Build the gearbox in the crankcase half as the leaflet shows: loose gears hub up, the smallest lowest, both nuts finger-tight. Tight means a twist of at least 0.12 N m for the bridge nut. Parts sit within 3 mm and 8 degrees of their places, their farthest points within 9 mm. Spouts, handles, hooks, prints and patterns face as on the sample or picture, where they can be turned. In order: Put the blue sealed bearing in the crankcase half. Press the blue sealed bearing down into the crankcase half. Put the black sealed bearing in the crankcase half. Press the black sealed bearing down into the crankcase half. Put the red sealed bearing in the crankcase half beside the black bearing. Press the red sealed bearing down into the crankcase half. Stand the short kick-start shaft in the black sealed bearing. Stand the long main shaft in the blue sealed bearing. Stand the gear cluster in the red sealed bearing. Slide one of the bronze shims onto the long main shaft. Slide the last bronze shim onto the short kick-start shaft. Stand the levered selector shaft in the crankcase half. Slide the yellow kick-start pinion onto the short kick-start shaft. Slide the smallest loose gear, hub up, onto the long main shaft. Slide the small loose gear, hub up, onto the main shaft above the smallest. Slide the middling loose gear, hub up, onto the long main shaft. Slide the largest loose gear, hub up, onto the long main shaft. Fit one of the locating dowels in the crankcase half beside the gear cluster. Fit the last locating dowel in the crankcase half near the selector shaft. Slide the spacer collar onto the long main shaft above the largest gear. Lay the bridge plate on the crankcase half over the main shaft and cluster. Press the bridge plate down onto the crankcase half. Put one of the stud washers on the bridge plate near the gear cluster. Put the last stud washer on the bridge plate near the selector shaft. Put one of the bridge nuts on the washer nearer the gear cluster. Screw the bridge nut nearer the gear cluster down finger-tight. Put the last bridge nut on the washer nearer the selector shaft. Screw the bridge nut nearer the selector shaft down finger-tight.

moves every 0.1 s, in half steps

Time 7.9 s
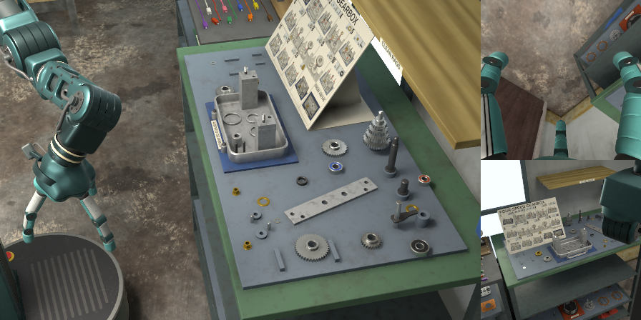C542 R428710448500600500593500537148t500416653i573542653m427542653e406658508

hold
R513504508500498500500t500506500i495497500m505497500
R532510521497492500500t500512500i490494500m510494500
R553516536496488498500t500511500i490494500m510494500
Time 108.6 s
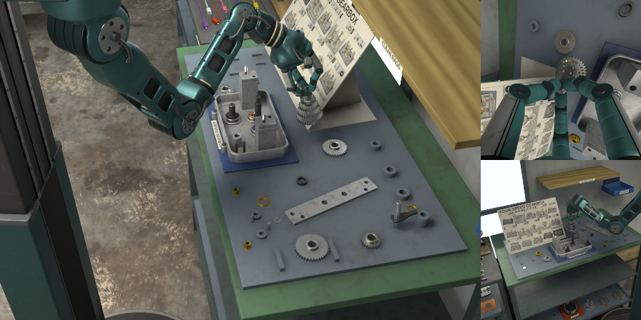C542 R539724571539592502408538509005t500491651i510506651m490506652e466706523

R433496575512520513500
R440492578511518515500
R436490558503516518500
R427492533492516520500
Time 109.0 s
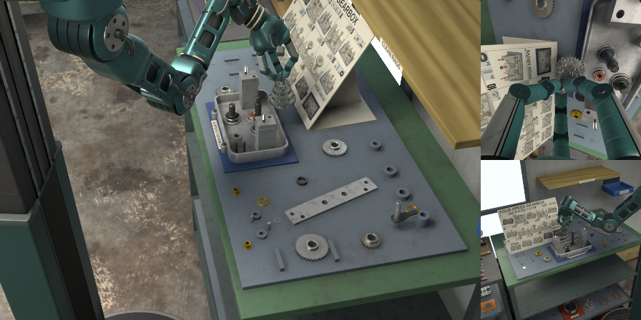C542 R524724586528596503407527525005t500491651i510506651m490506652e464699534

R425500509488514514500
R433512499487510507500
R452522498492506503500
R472524503
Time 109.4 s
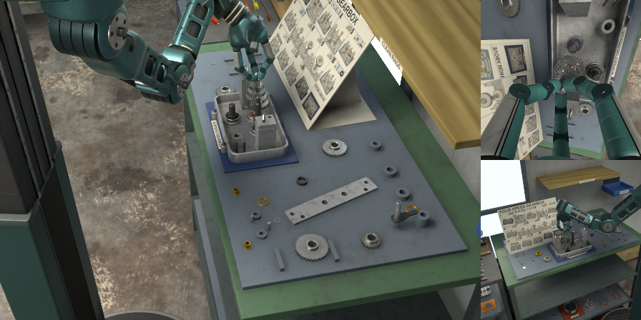C542 R510727587522597493407523530005t500491651i510506651m490506652e459697539

R491514504
hold
R500496500
R499496498
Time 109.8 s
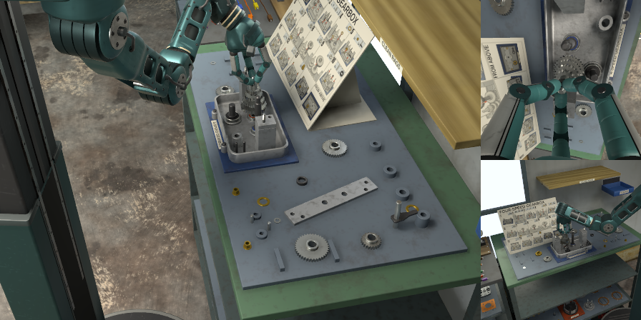C542 R509729588521597493407522531005t500491651i510506651m490506652e459698538

hold
hold
R499494498
hold
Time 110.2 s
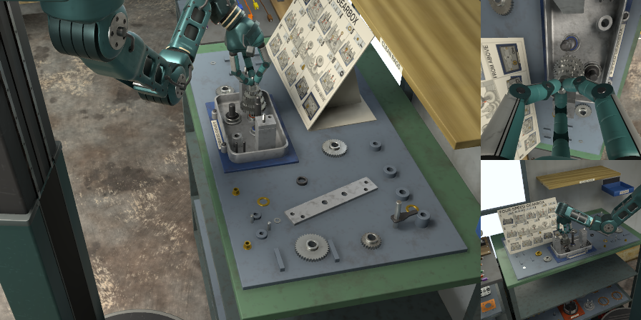C542 R509729588521597493407522530005t500491651i510506651m490506652e459698538

hold
R500498497503500500500
R502502496506500501500t500529479i464481467m537479464
R500504497
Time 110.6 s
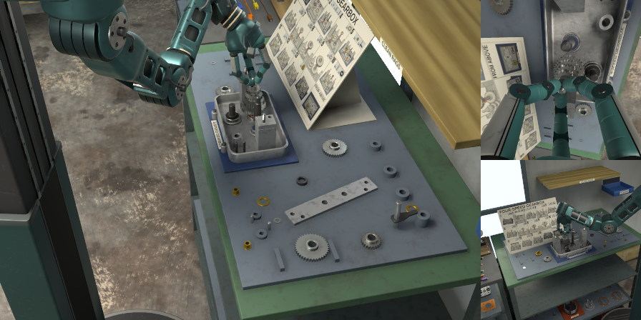C542 R509730588521598495407521531005t500491651i510506651m490506652e459699537

R500506497
R499506498i464481467
R499504498i464481467
Ri464481467
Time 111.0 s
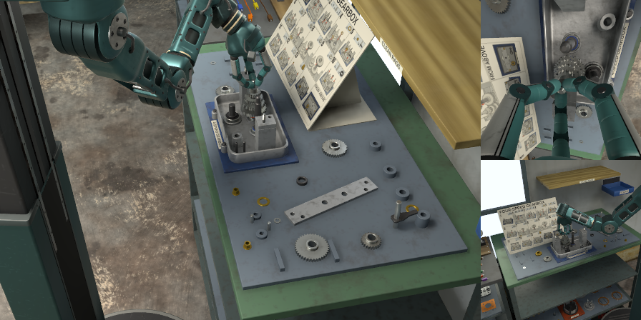C542 R509732588521598495407521531005t500491651i510506651m490506652e459699537

Ri464481467
Ri464481467
Ri464481467
R500500500i464481467
R499506498i464481467
R499512498i464481467
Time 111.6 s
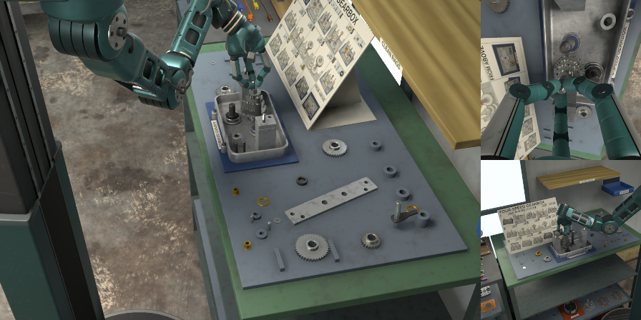C542 R509732588521598495407521531005t500491651i510506651m490506652e459699537

R498518497i464481467m537479464
R496522495i464481467
R498526494i464481467m537479464
R497530492t500528480i464481468
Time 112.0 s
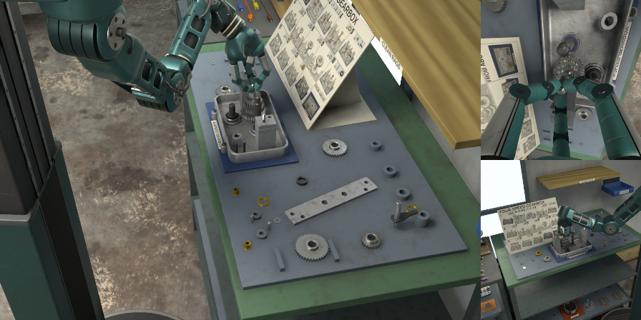C542 R509734587522598496407522531004t500491651i510506651m490506651e458700536

R497532492t500529479i465480468m536479467
R498528494
R500514497
R501500502
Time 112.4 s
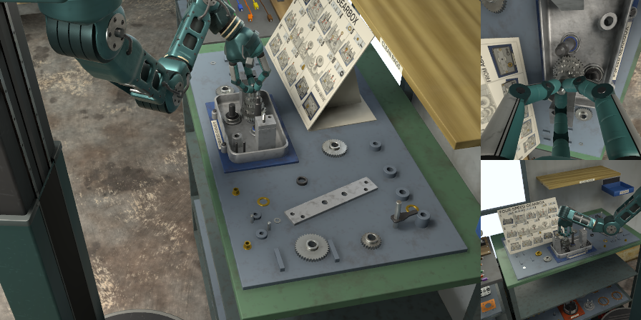C542 R509735587522598497408522531004t500491651i509505650m490506651e458700535

R502498503
hold
hold
R500500497t500523485i472484478m529483477
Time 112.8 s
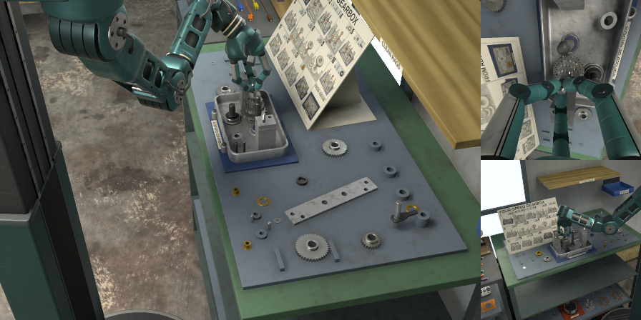C542 R509734588521598495407521531004t500491651i510506651m490506651e458700536

Rt500508496i489494494m511493494
Rt500499500i500500501m500500501
R500498500t500499500i501500500m499500500
Rt500499499i501501499m499501499
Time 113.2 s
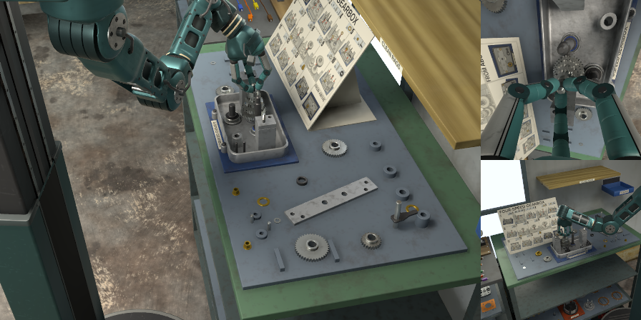C542 R509734587521598495407521531008t500489652i511506652m488507652e458700536

Rt500499499i501501499m499501499
Rt500498499i502501499m498501499
Rt500498500
R499496498
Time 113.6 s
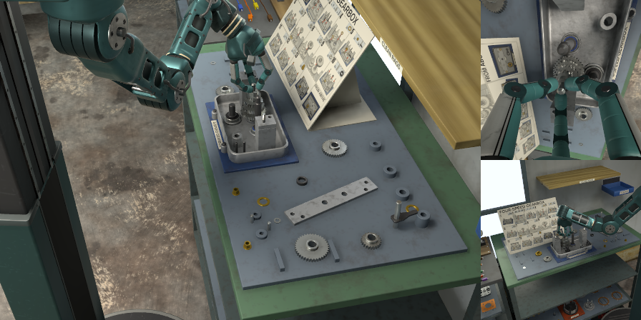C542 R509734587521598495407521531013t500487651i513507651m486508651e458700536

R500484500t500498500
R500470500i499500500
R500458500i500500501
R500454500t500498501m500500501
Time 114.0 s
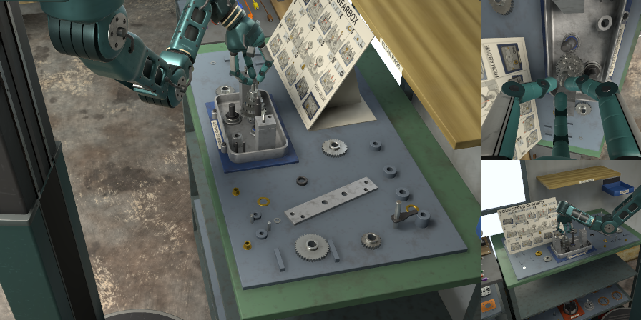C542 R509727587521598496407521531015t500485651i513508651m486508651e459698537

R500460500i501501501
R502470499t500498501m499500501
R502484499i501501501
hold
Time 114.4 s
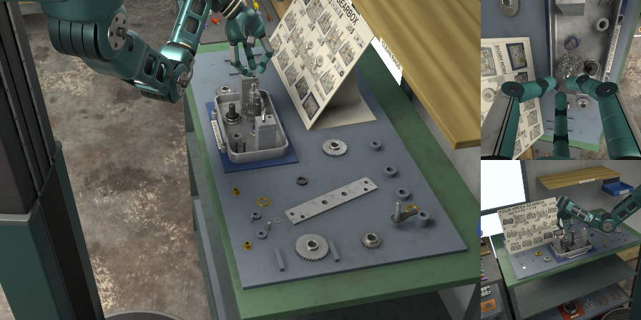C542 R509722587521598495407521531017t500483652i514508652m485509652e460697539

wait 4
R500502500
hold
hold
hold
R500500500t500496501i503502501m497502501
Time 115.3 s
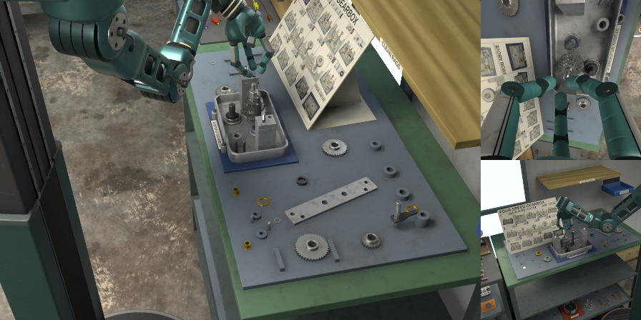C542 R509722587521598495407521531018t500483652i515509652m485509652e460697539

Rt500480505i517510505m483510505
Rt500458506i538522506m463522506
Rt500445501i550529500m450529500
Rt500453495i543525495m457525495
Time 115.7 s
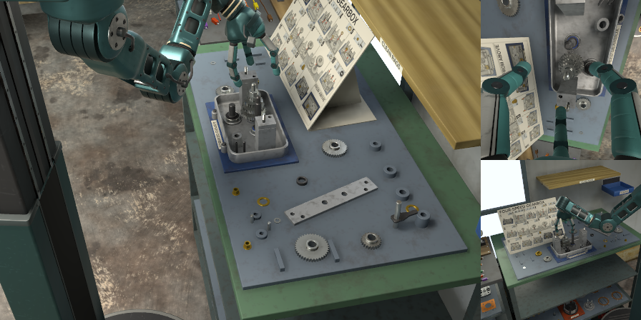C542 R509722587521598495407521531111t500435658i555532658m445532658e460697539

Rt500471493
Rt500488496
hold
Rt500499500
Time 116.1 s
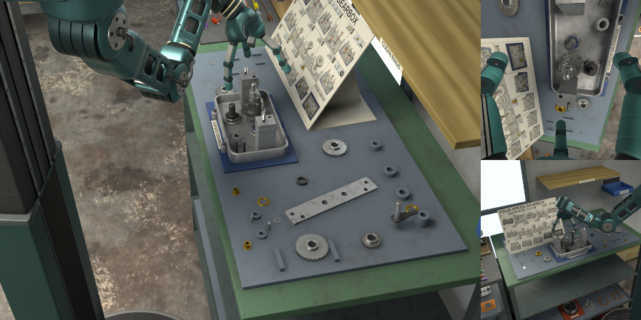C542 R509722587521598495407521531148t500416652i572542653m428542653e460697539

hold
hold
R517500485501502502500t500509500i495497500m505497500
R535500470501504502500t500513500i491495500m510495500
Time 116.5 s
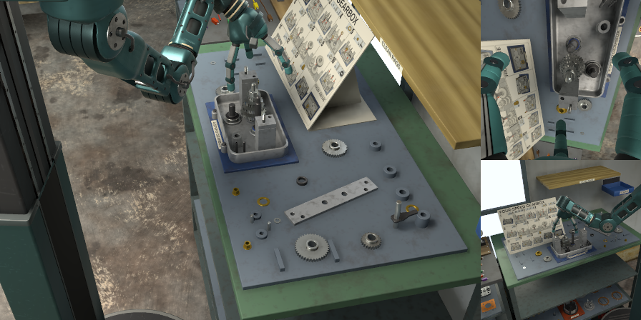C542 R511722585520598496408520532144t500420653i570540653m430540653e461697539

R550500454501504502500t500512500i490494500m510494500
R561500444501506502500t500508500i491495500m509495500
R569498438502508503500t500505500i491495500m509495500
R574498435502508503500t500504500i491495500m510494500
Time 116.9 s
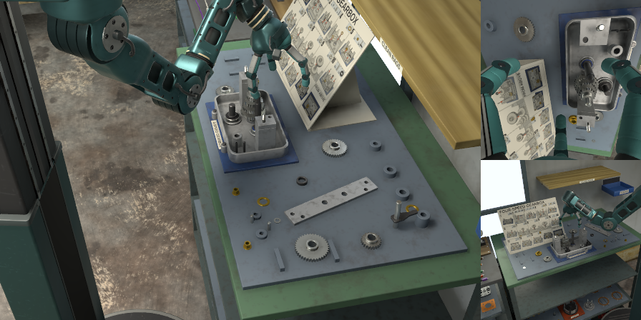C542 R523722575518598496409519536121t500431653i559534653m441534653e467699533

R575500433502508503500t500505500i491495500m509495500
R574500432502510503500t500507500i491495500m510495500
R574500432502512503500t500508500i490494500m510494500
R577500432502512503500t500508500i490494500m510494500
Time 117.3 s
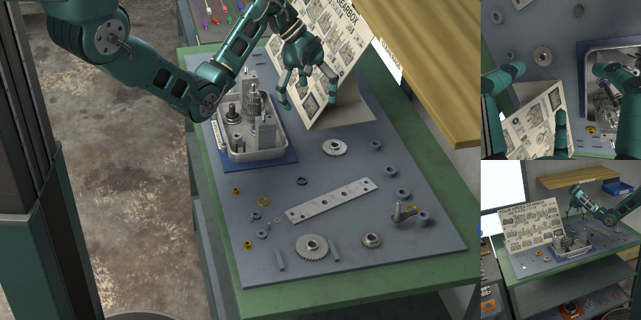C542 R540722560515599497411515543099t500438653i549528653m452528653e476699526

R575502433504512505500t500508500i490494500m510494499
R574506432504512505500t500508500i490494495m510494494
R572514433502512503500t500508500i490494490m510494489
R572522436502510503500t500508499i490494486m510494485
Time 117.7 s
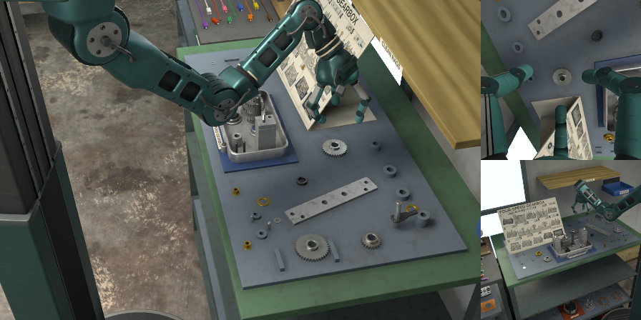C542 R558724543510599498415510552068t500449653i534519646m467519645e487696520

R570530437502510503500t500512494i496498493m504498493
R567542439502510503500t500512491i496498494m503498494
R559558448500510503500t500511488i498499496
R548568458501510502500t500507492
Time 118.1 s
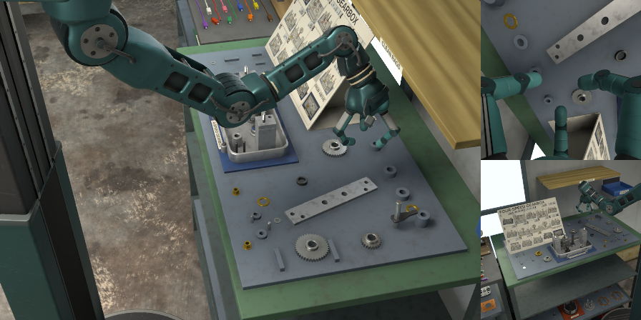C542 R572735531506600498419506559051t500464642i528516638m472516637e495692514

R533572471501508502500t500503495
R517568483t500502497
R509556491500504500500t500502498i499499499m501499499
R503542498t500502501i495497498m505497498
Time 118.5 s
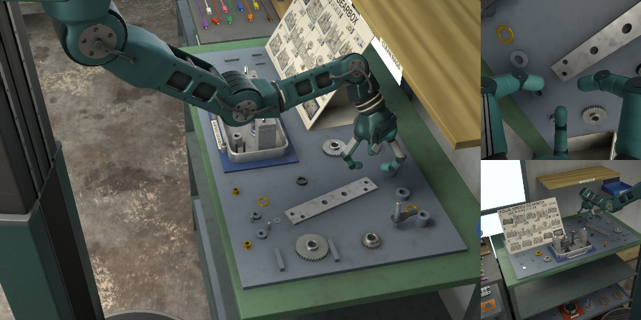C542 R576749527505600499422505562048t500467638i528516636m472516636e498690512

R501522502t500499501i499500500m499500500
Rt500500499m500500501
R500500500t500500497i502501501m498501501
hold
Ri501501500
hold
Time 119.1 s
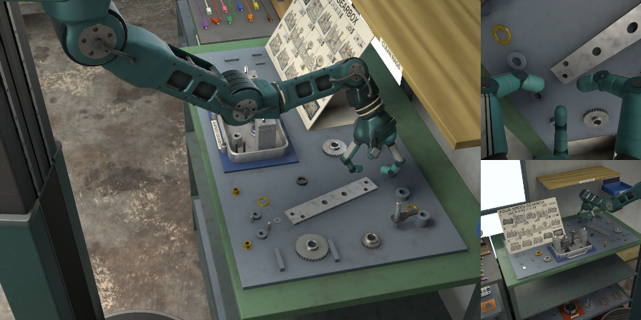C542 R576751527505600499422505562047t500467636i527516636m473516636e499689512

hold
Re499512498
Re499520498
R500498500e499520498
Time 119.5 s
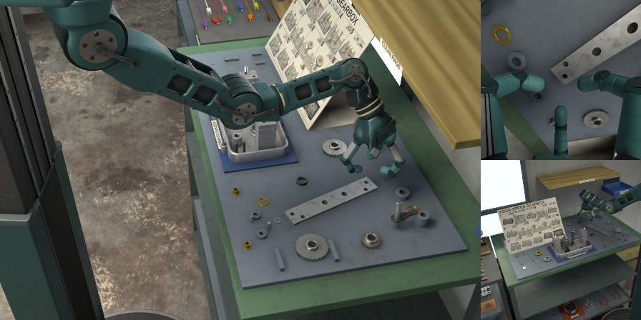C542 R576751527505600499422505562047t500467636i528516636m473516636e499692512

Re500518500
Re500522500
Re500526500
Re502528499
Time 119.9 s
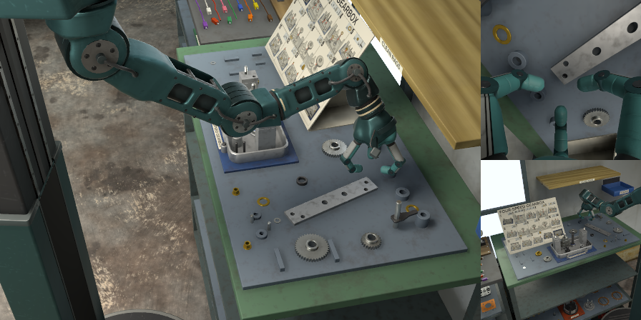C542 R576750527505600499422505562048t500467636i528516636m473516636e499696512

Re503530500
Re503532500
Re504532502
Re506532501
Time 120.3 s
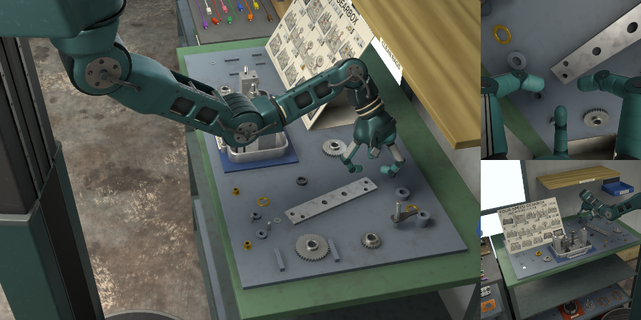C542 R576750527505600499422505562048t500467636i528516636m473516637e499703512

Re507532503
Re507532503
Re507532503
Re508530504
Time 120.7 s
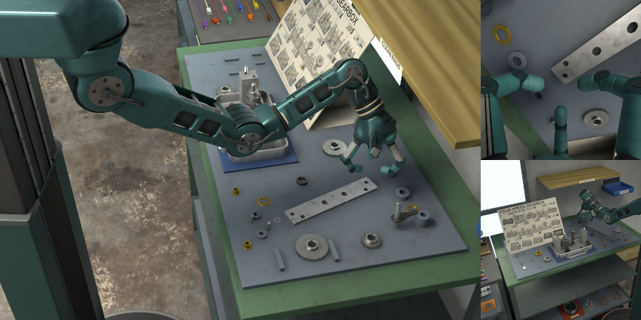C542 R576750527505600499422505562048t500467636i528516636m473516637e501711513

Re510528503
Re510528503
Re510528503
Re510528503
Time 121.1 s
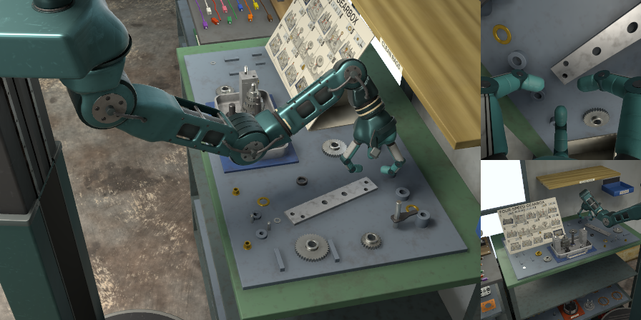C542 R576750527505600499422505562048t500467636i528516636m473516637e502717514

Re511526505
Re511524505
Re511524505
Re511524505
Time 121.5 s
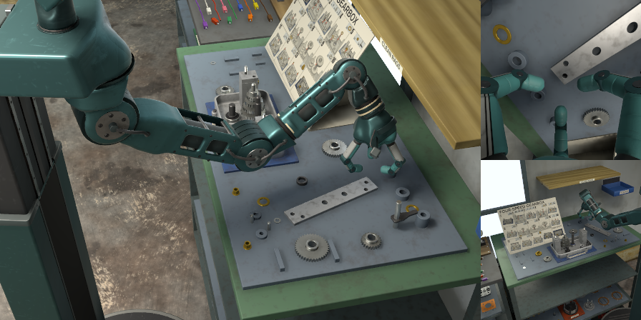C542 R576750527505600499422505562048t500467636i528516636m473516637e505723515

Re511524505
Re511522505
Re511520505
Re510516503
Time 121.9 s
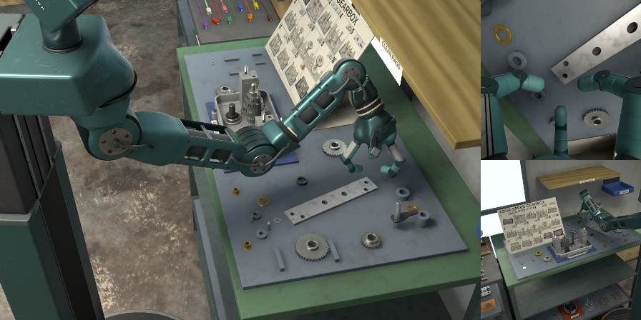C542 R576750527505600499422505562048t500467636i528516636m473516636e507728516

Re507514503
R499502498e507512503
Re506510501
Re504508502
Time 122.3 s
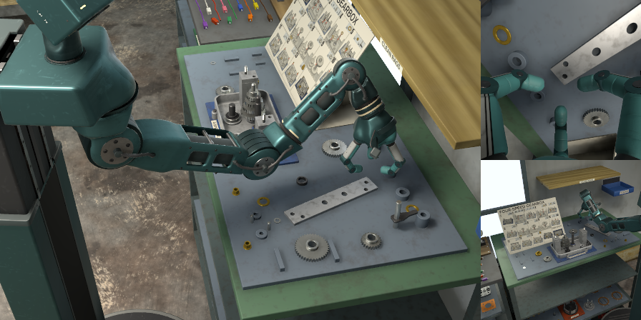C542 R576750527505600499422505562048t500467636i528516636m473516637e509731517

hold
Re503504500
hold
hold
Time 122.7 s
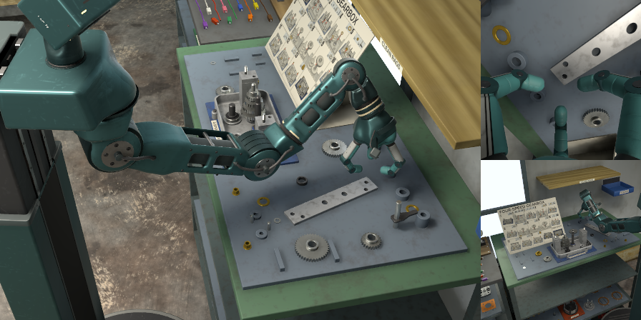C542 R576750527505600499422505562048t500467636i528516636m473516637e509731517

hold
hold
R513508488
R528514477501502502500
R540518466
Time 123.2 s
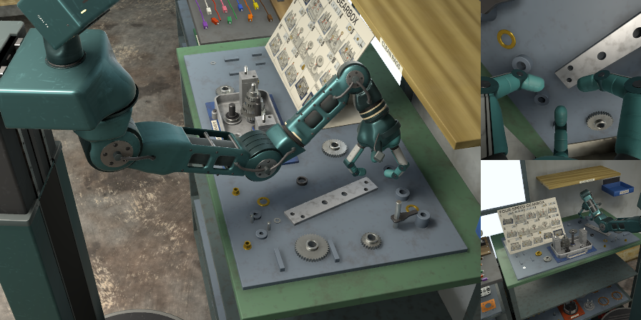C542 R578751526505600499422505562048t500467636i528516636m473516637e511730515

R548522458502502503500
R552524453501504504500
R555524450501504504500
R552522455501504502500
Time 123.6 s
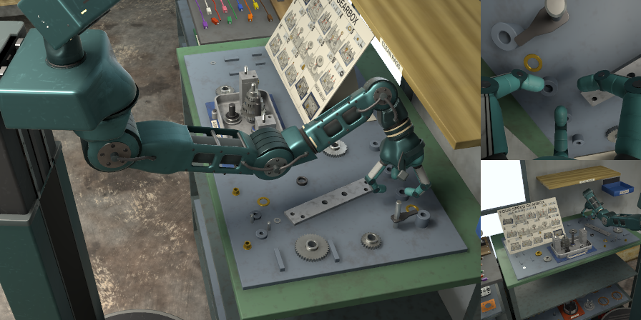C542 R590757515501600500423501564048t500467636i528516636m473516637e516722509

R543518461501504502500
R535514470
R526510478
R515506489
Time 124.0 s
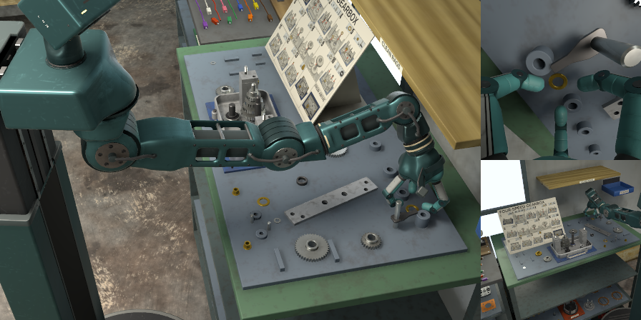C542 R598760508499600500424500565048t500467636i528516636m473516637e521712505

hold
R500500500
hold
hold
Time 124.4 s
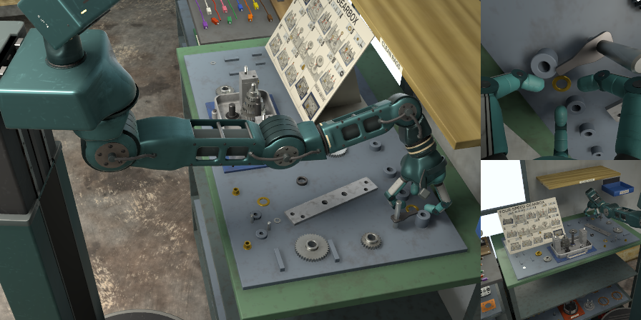C542 R598761508500600500424500566048t500467636i528516636m473516637e521712504

R501514502t500503500i498499500m502499500
R500526503t500505500i496498500m504497500
R500526503
R500522500t500504500i496498500m504497500
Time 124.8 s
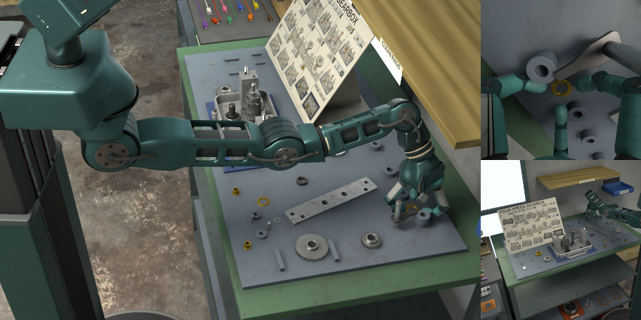C542 R598764508500600500424500565042t500471636i526515636m475514637e521713505

R500516500t500505500i496498500m504497500
Ri496498500m504497500
R500506500i496498500m504498500
Rt500503500i496498500m504498500
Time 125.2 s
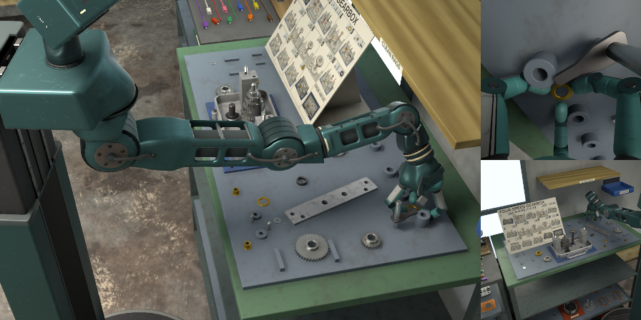C542 R598766508500600500424500565030t500476636i521512636m480511636e521713505

Ri496498500m504498500
Rt500503501i496498501m504498501
Rt500503501i497498501m504498501
Rt500503501i496498501m504498501
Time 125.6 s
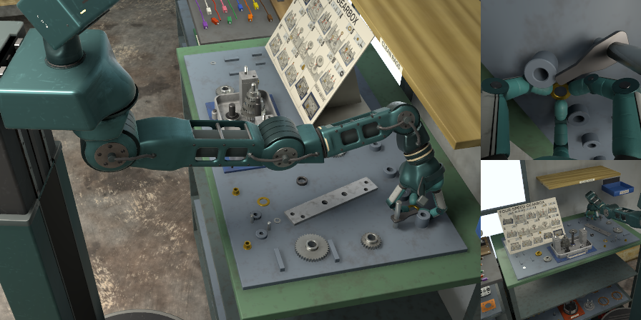C542 R598766508501600500424500565023t500479637i518510637m484509637e521713505

Rt500500499i498499499m502499499
Rt500502497i495497496m505497496
R499506498t500504496i493496494m507496494
R497492500i493496495
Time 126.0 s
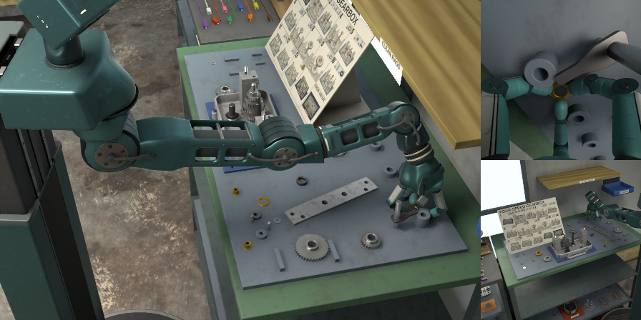C542 R598766508500600500424500565023t500479636i517510636m484509636e521713504

R494478502
R487472509500498500500
R480476517500496500500i494496496
R474482522500494500500
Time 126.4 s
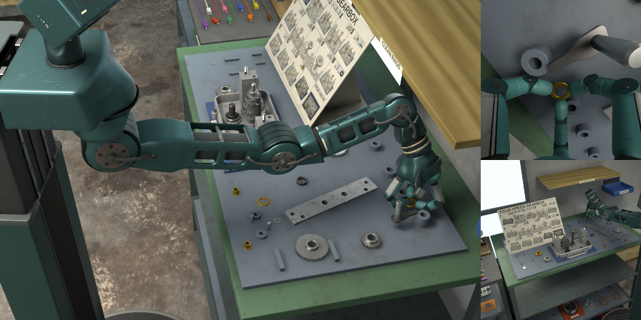C542 R596762509500600500424500565023t500479636i517510636m484509636e519717505

R469484522500492500500
R461482528501490502500
R454478536501486502500
R446474541498484501500
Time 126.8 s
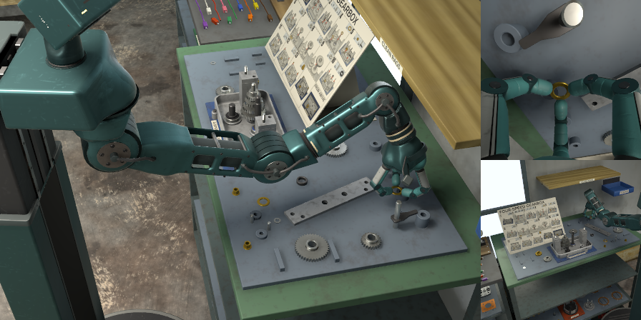C542 R588757516500600501419500558023t500479636i517510636m484509636e515726508

R444474543498486501500
R454480536501490502500
R467486526501494502500
R482492513
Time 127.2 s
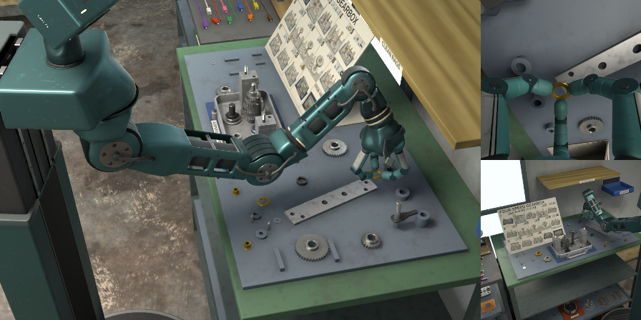C542 R578753523500600500414500552023t500479636i517510636m484509636e511731513

R495496504500498500500
hold
hold
hold
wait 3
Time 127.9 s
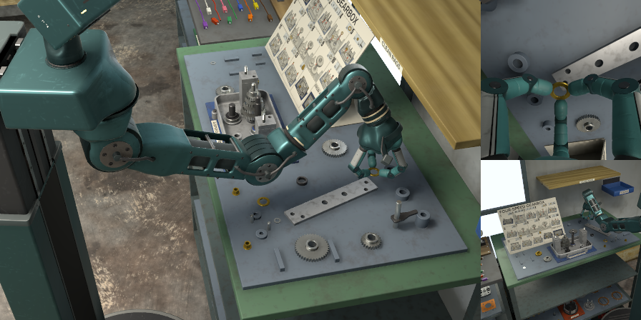C542 R577752525500600500414500550023t500479636i517510636m484509636e511732513

R500502500e497494500
Re496490498
Re493490497
Re493492497
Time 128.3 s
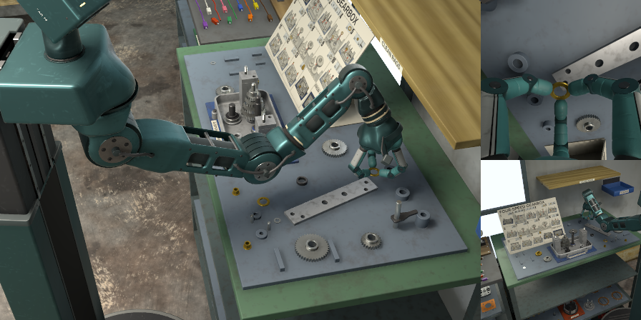C542 R577752525500600500414500551023t500479636i517510636m484509636e510730513

Re493488497
Re493486497
Re493486497
Re492484496
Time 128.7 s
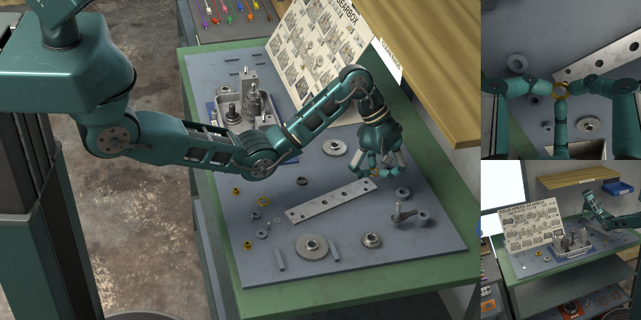C542 R577752525500600500414500550023t500479636i517510636m484509636e508727512

Re490482497
Re490480497
Re489478495
Re489476495
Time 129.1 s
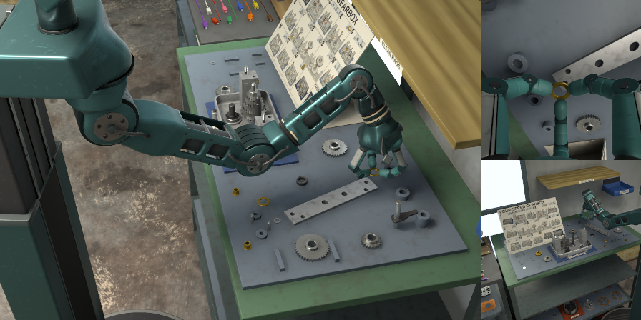C542 R577752525500600500414500550023t500479636i517510636m484509636e506723511

Re489474495
Re489472495
Re489472495
Re490472497
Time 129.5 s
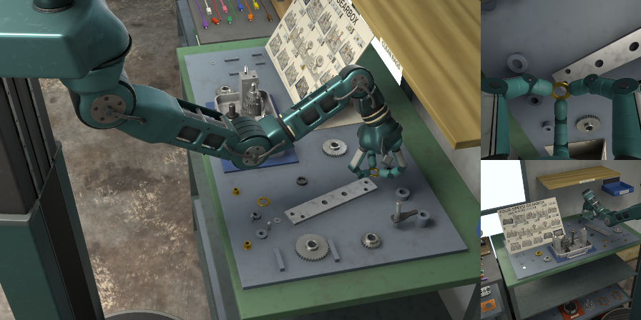C542 R577752525500600500414500550023t500479636i517510636m484509636e503717510

Re492470496
Re492468496
Re493466497
Re493466497
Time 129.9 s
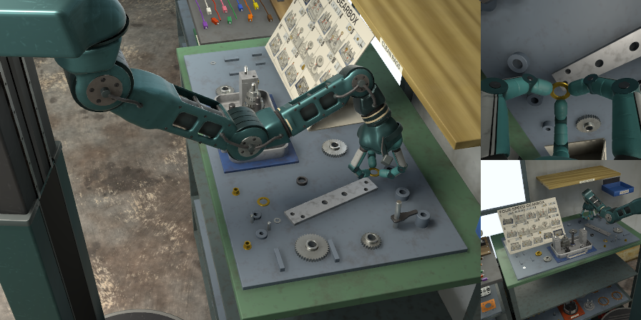C542 R577752525500600500414500550023t500479636i517510636m484509636e502709510

Re493466497
Re496464498
Re496462498
Re496462498
